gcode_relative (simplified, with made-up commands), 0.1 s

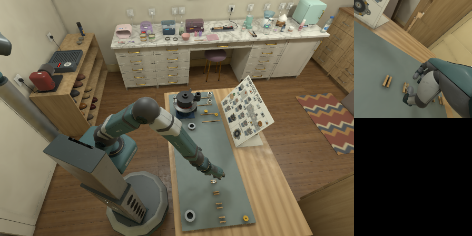R 163 -551 946, 0 1 -100, 16 -99 -1, 14, tips 18 26 106, 18 67 108, 7 44 74. Base. Camera -245 -501 1921, 58 24 -78, 37 -93 0

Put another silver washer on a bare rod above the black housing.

G91 G1 X-3.1 Y-3.1 Z-6.3 A0.0 B0.0 C-0.3 S14.4
